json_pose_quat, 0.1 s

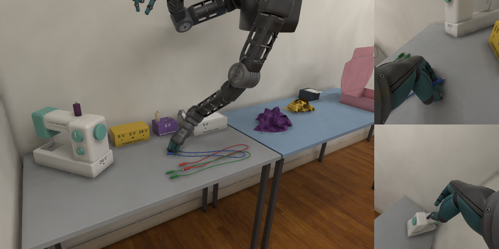R 519 146 1456, 22 13 -97, 84 48 25, 10, tips 15 29 125, 15 65 125, 6 44 75, -10 41 66. L 419 53 799, 31 -19 -93, -52 -85 0, 8, tips 18 -30 106, 18 -63 108, 7 -43 73, -10 -40 65. Base. Camera 457 1187 1443, -9 -91 -40, -100 10 1
{"right": {"position": [0.519, 0.146, 1.456], "rotation": [0.063, 0.497, 0.858, 0.111], "gripper": 0.010, "thumb": [0.015, 0.029, 0.125], "index": [0.015, 0.065, 0.125], "middle": [0.006, 0.044, 0.075], "ring": [-0.010, 0.041, 0.066]}, "left": {"position": [0.419, 0.053, 0.799], "rotation": [0.052, 0.946, -0.265, 0.180], "gripper": 0.008, "thumb": [0.018, -0.030, 0.106], "index": [0.018, -0.063, 0.108], "middle": [0.007, -0.043, 0.073], "ring": [-0.010, -0.040, 0.065]}, "base": [0.000, 0.000, 0.000]}

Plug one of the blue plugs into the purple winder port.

{"right": {"position": [0.520, 0.146, 1.456]}, "left": {"position": [0.420, 0.054, 0.797], "rotation": [0.051, 0.946, -0.265, 0.179], "index": [0.018, -0.064, 0.108]}}
